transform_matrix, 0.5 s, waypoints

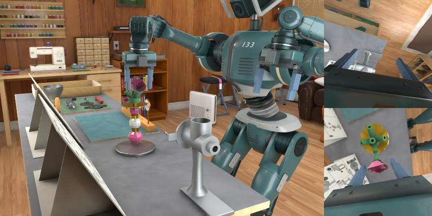R 522 -66 269, 0 -9 -100, -98 18 -1, 70. L 289 330 289, 20 0 -98, 0 100 0, 110. Base. Camera 1013 921 467, -50 -83 -25, -86 51 0
right matrix: -0.185 -0.983 -0.002 0.522 -0.979 0.185 -0.085 -0.066 0.084 -0.013 -0.996 0.269; gripper: 0.070
left matrix: -0.980 0.001 0.201 0.289 0.001 1.000 0.000 0.330 -0.201 0.000 -0.980 0.289; gripper: 0.110
base: 0.000 0.000 0.000

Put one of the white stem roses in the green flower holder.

right matrix: -0.209 -0.978 0.002 0.509 -0.976 0.209 -0.055 -0.093 0.053 -0.014 -0.998 0.309; gripper: 0.071
left matrix: -0.980 0.001 0.201 0.289 0.001 1.000 0.000 0.329 -0.201 0.000 -0.980 0.289
